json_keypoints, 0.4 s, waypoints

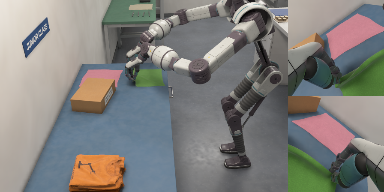R 848 -107 840, 0 0 -100, 100 7 0, 0, tips 21 47 153, 34 61 154, 5 60 154. L 834 127 866, -1 0 -100, -100 2 1, 0, tips 20 -53 153, 31 -62 155, 6 -64 154. Base. Camera 682 2127 1892, 4 -86 -51, -100 -2 -4
{"right": {"points": [847.1, -107.1, 960.4, 837.6, -107.6, 840.3, 857.6, -106.1, 840.4], "thumb": [21.4, 47.2, 152.8], "index": [34.5, 61.1, 154.3], "middle": [5.3, 59.7, 153.9]}, "left": {"points": [834.5, 126.9, 985.5, 823.9, 127.0, 865.6, 843.9, 126.5, 865.5], "thumb": [20.1, -52.7, 153.0], "index": [30.5, -62.3, 154.9], "middle": [6.1, -64.4, 154.4]}, "base": [0.0, 0.0, 0.000]}

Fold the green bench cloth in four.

{"right": {"points": [829.7, -108.6, 983.6, 820.2, -109.0, 863.5, 840.2, -107.7, 863.6], "thumb": [24.7, 71.8, 142.9], "index": [29.0, 45.7, 147.1], "middle": [6.5, 52.0, 149.8]}, "left": {"points": [823.6, 126.9, 994.7, 812.5, 127.0, 874.8, 833.0, 126.5, 874.7], "thumb": [24.1, -78.5, 141.8], "index": [28.4, -42.6, 146.2], "middle": [6.7, -56.0, 150.0]}, "base": [-0.1, 0.2, 0.000]}
